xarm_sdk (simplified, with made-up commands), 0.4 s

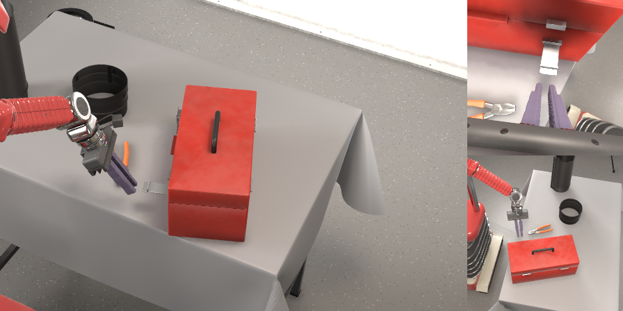R 172 539 975, 47 18 -86, 35 -94 -1, 13. Camera 883 -652 2416, -25 68 -69, 91 40 7
arm.set_servo_cartesian([171.6, 538.9, 975.3, -179.5, -30.3, 20.0])
arm.set_gripper_position(86)

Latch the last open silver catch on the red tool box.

arm.set_servo_cartesian([185.0, 543.2, 969.0, -179.6, -30.2, 20.0])
